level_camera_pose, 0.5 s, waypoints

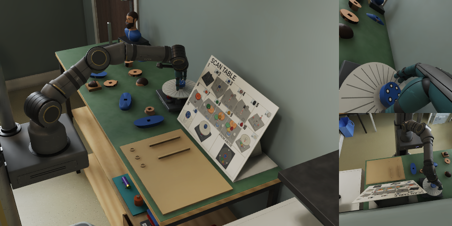R 48 953 1644, 0 100 0, 27 0 96, 80, tips 13 -7 104, 20 86 105, 5 85 106. Base. Camera 1037, 0 56 83, 100 0 0
R512738661500600500527500596080t500500500i500500500m500500500 B500500500

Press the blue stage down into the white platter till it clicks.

R507726658500600500527500596079i500499500 B501501500
